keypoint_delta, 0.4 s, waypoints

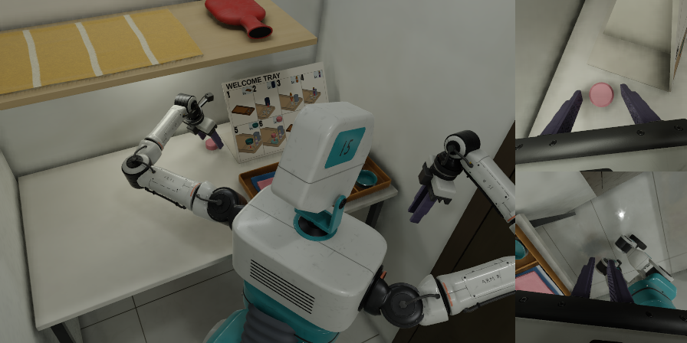R 466 888 780, -15 99 2, -12 0 -99, 25. L -144 1051 1277, 27 90 35, 80 0 -60, 78. Base. Camera 1085, 2 69 73, 100 -3 0

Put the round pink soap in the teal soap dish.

R500500501 L500500500468500524532500476 B500500500
